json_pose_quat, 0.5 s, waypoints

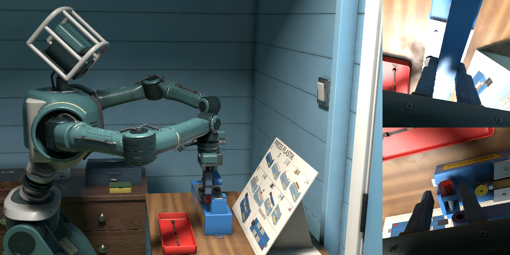R 488 -234 950, 1 0 -100, 0 100 0, 38. L 525 -27 968, 0 -1 -100, 100 -1 0, 25. Base. Camera 230 -1763 1477, 13 97 -21, 99 -13 2
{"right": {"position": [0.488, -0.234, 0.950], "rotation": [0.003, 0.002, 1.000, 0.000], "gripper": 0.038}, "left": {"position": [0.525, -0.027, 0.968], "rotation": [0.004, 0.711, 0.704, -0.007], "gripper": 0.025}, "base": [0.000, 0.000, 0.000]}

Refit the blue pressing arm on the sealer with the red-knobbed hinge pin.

{"right": {"position": [0.488, -0.234, 0.949], "rotation": [0.003, 0.001, 1.000, -0.004]}, "left": {"position": [0.525, -0.036, 0.965], "rotation": [0.005, 0.711, 0.703, -0.007], "gripper": 0.000}}
